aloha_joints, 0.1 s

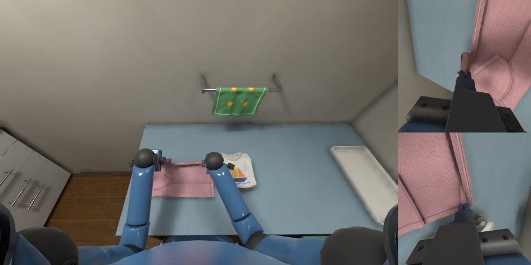R joints -26 1 107 -10 -88 -66, 484 -58 40, 38 0 -92, 92 1 38, 2. L joints -3 -5 122 -1 -93 -87, 479 198 91, 42 0 -91, -91 0 -42, 3. Torso joints 681. Base. Head 0 52. Camera 106 0 801, 62 0 -78, 0 -100 0
[-0.057, -0.084, 2.133, -0.022, -1.615, -1.523, 0.03, -0.457, 0.013, 1.873, -0.169, -1.529, -1.145, 0.02, 0.681, 0.000, 0.000, 0.000, 0.001, 0.901]

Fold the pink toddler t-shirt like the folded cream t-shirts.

[-0.063, -0.174, 2.184, -0.027, -1.524, -1.517, 0.00, -0.475, -0.023, 1.897, -0.194, -1.483, -1.125, 0.04, 0.681, 0.000, 0.000, 0.000, 0.001, 0.904]
